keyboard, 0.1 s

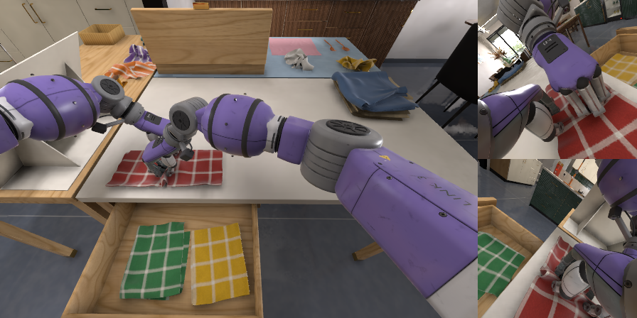R -209 437 312, -1 100 1, -100 -1 -1, 2, tips 15 42 122, 20 59 124, 4 60 124, -12 56 122. L -216 435 398, 4 100 0, -100 4 -1, 4, tips 16 -41 122, 21 -59 124, 4 -60 125, -12 -56 122. Base. Head 0 50. Camera 1251, 0 77 64, 100 0 0

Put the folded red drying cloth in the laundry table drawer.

R> x2 L> x4
